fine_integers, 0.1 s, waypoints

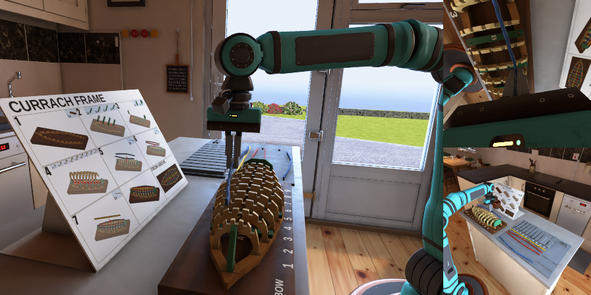R 645 199 125, 0 -1 -100, 100 2 0, 4. Camera 573 828 309, 15 -96 -23, -99 -16 3
64497,19906,12508,21959,22402,-134,372

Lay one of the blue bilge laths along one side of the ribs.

65092,22664,11058,22014,22450,94,22
